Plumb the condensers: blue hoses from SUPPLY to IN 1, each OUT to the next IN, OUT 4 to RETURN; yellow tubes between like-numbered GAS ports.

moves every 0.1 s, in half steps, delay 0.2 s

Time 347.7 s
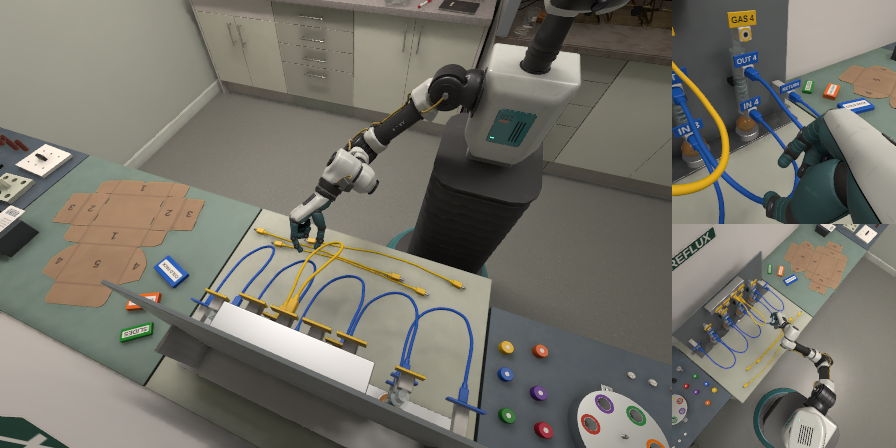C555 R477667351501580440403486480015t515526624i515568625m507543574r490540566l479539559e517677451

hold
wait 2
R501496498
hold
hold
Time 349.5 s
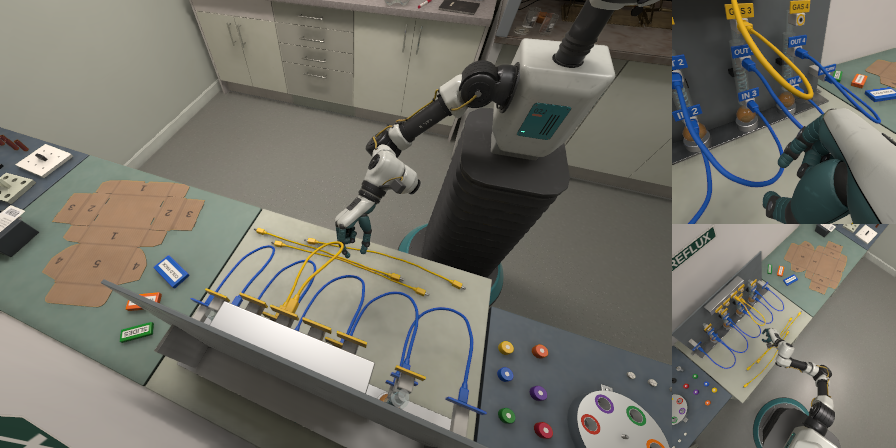C555 R510668346508580440406487470015t515526624i515568625m507543574r490540566l479539559e537676452

B474534521
B479527517
B486519511
B493509505
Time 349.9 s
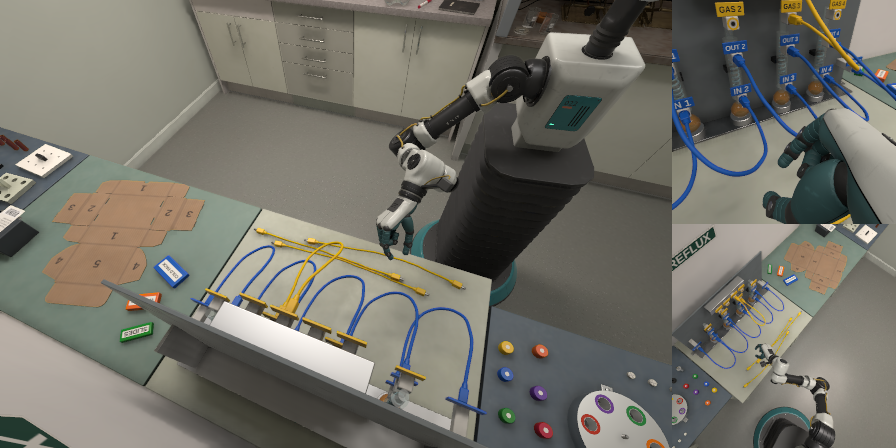C555 R536668345512580441408487464015t515526624i515568625m507543574r490540566l479539559e556675452

hold
hold
hold
hold
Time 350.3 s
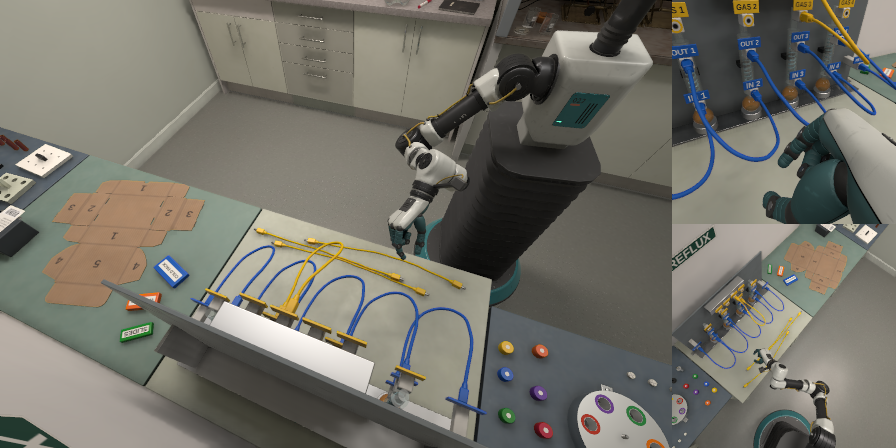C555 R541668345513580441408487462015t515526624i515568625m507543574r490540566l479539559e562675452

hold
hold
hold
hold
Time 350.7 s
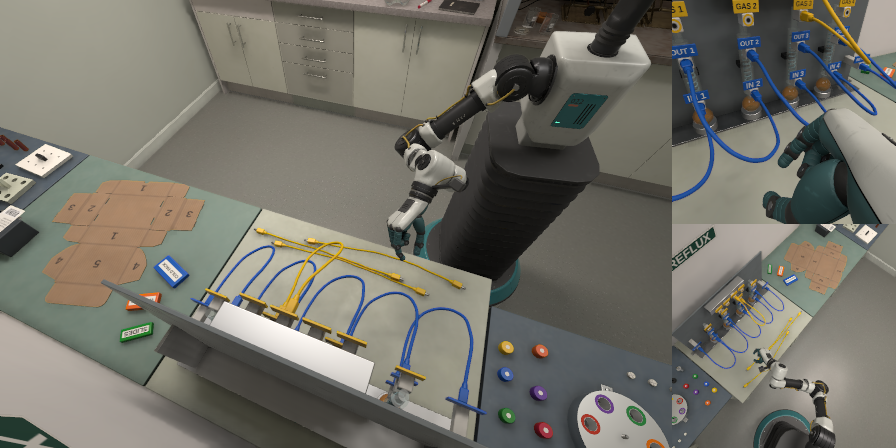C555 R541668344513580441408487462015t515526624i515568625m507543574r490540566l479539559e562676452

hold
R517506497500494500500
R533516495501486498500
R548534495502478496500
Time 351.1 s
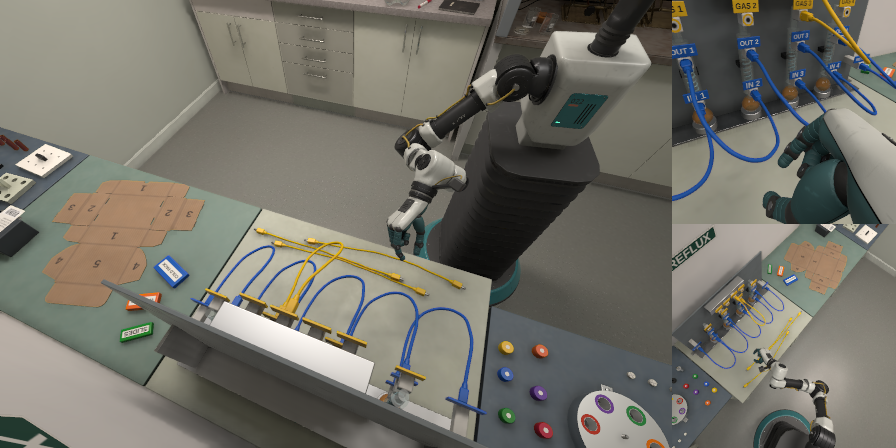C555 R541668344513580441408487462015t515526624i515568625m507543574r490540566l479539559e562676452

R559552500501472494500
R568568504500466491500
R572574510500462489500
R577576514499462488500
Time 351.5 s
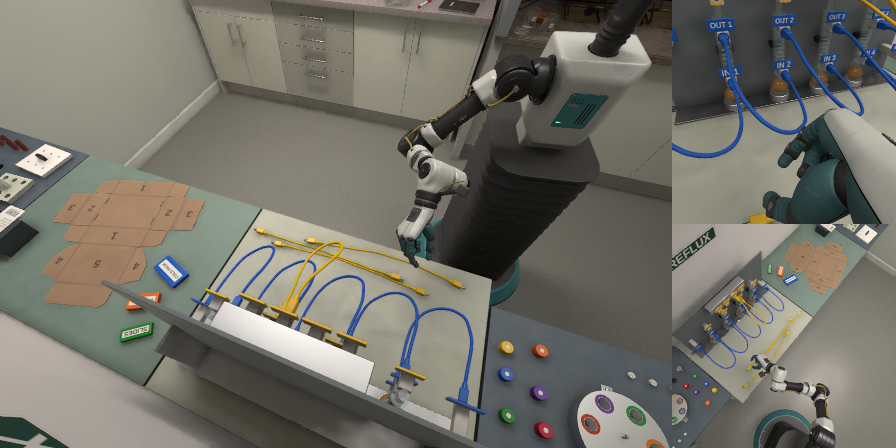C555 R552678344526580445416490446015t515526624i515568625m507543574r490540566l479539559e565679455

R573568517498464490500
R563556515497468492500
R550540511495474496500
R534524508495482496500
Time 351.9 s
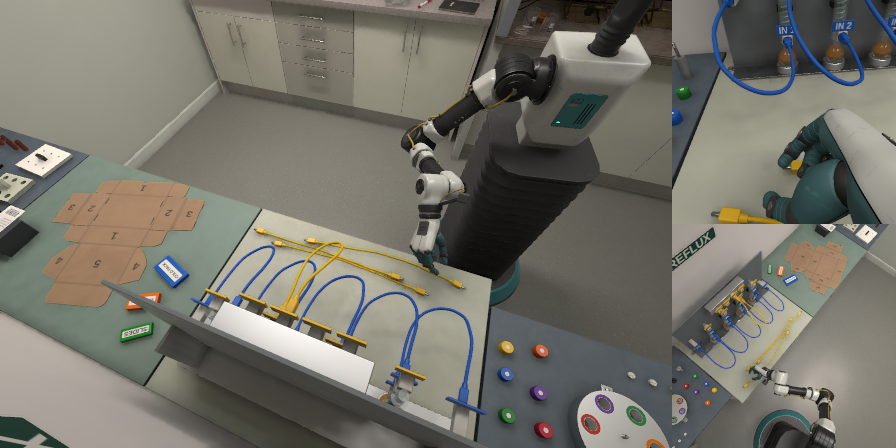C555 R568694347545576454433495426015t515526624i515568625m507543574r490540566l479539559e570682465

R519512506497490497500
R508504501500496500500
hold
R503496499
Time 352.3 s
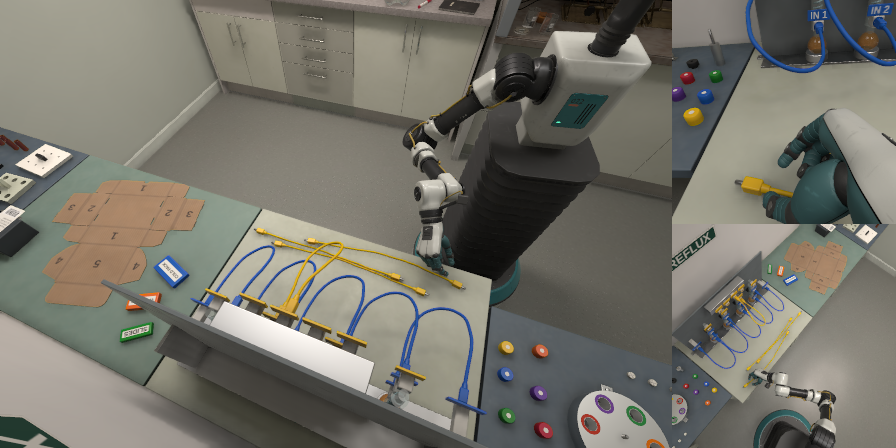C555 R574699349552574458442495419015t515526624i515568625m507543574r490540566l479539559e572683468

hold
R503498499
R509506489500498500500
R519516478
R531526470502496501500
